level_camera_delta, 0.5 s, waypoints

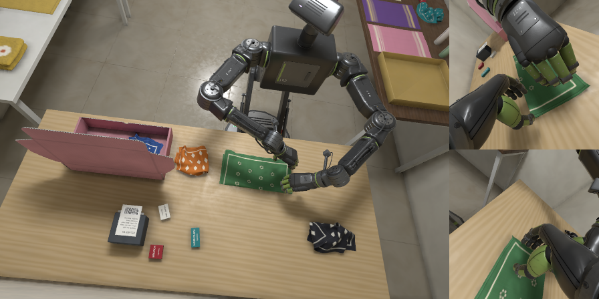R 366 1011 433, -1 100 0, 100 1 -8, 48, tips 15 15 124, 21 78 125, 4 78 125, -12 79 121, -27 81 109. L 395 1011 319, 1 100 0, 100 -1 -9, 48, tips 15 -15 125, 21 -79 126, 4 -78 126, -12 -79 122, -28 -81 109. Base. Camera 1082, 9 90 42, 100 -10 0

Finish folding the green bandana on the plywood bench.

R519530497500500499499t500500500i501501500m500501500r499500501l500500500 L485530502500500501501t500500500i500500500m500500500r500500500l500500500 B500500500
